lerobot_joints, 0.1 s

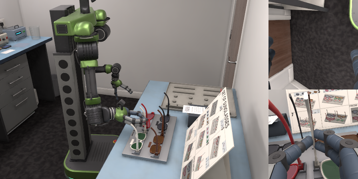R joints 75 14 110 92 -101 39, 427 -627 995, 96 -25 -11, -26 -97 -2, 0, tips 0 -8 145, 12 8 147, -12 8 146. L joints -3 -47 142 0 -104 -12, 234 192 698, 51 -16 -84, -82 20 -54, 126, tips 0 75 145, 12 -74 147, -12 -74 147. Torso joints 471. Base. Camera 461 -1624 1652, -7 89 -44, 100 7 -2
{"right_j1.pos": 74.7, "right_j2.pos": 14.2, "right_j3.pos": 110.0, "right_j4.pos": 92.2, "right_j5.pos": -100.8, "right_j6.pos": 39.2, "right_grip.pos": 0, "right_thumb_x.pos": 0.0, "right_thumb_y.pos": -7.9, "right_thumb_z.pos": 145.4, "right_index_x.pos": 11.5, "right_index_y.pos": 7.6, "right_index_z.pos": 146.8, "right_middle_x.pos": -11.5, "right_middle_y.pos": 8.4, "right_middle_z.pos": 146.1, "left_j1.pos": -3.4, "left_j2.pos": -46.6, "left_j3.pos": 142.3, "left_j4.pos": 0.4, "left_j5.pos": -103.5, "left_j6.pos": -11.5, "left_grip.pos": 100, "left_thumb_x.pos": 0.0, "left_thumb_y.pos": 75.2, "left_thumb_z.pos": 145.4, "left_index_x.pos": 11.5, "left_index_y.pos": -74.1, "left_index_z.pos": 146.5, "left_middle_x.pos": -11.5, "left_middle_y.pos": -74.1, "left_middle_z.pos": 146.5, "t1.pos": 470.8, "forward.pos": 0.0, "left.pos": 0.0, "turn_left.pos": 0.0}

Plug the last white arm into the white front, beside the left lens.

{"right_j1.pos": 74.6, "right_j2.pos": 13.7, "right_j3.pos": 109.6, "right_j4.pos": 91.9, "right_j5.pos": -100.7, "right_j6.pos": 38.4, "right_grip.pos": 0, "right_thumb_x.pos": 0.0, "right_thumb_y.pos": 17.9, "right_thumb_z.pos": 129.5, "right_index_x.pos": 11.5, "right_index_y.pos": -14.3, "right_index_z.pos": 134.7, "right_middle_x.pos": -11.5, "right_middle_y.pos": -12.5, "right_middle_z.pos": 135.1, "left_j1.pos": -3.5, "left_j2.pos": -46.5, "left_j3.pos": 142.3, "left_j4.pos": 0.4, "left_j5.pos": -103.6, "left_j6.pos": -11.4, "left_grip.pos": 100, "left_thumb_x.pos": 0.0, "left_thumb_y.pos": 75.2, "left_thumb_z.pos": 145.4, "left_index_x.pos": 11.5, "left_index_y.pos": -74.1, "left_index_z.pos": 146.5, "left_middle_x.pos": -11.5, "left_middle_y.pos": -74.1, "left_middle_z.pos": 146.5, "t1.pos": 470.7, "forward.pos": 0.0, "left.pos": 0.1, "turn_left.pos": 0.0}
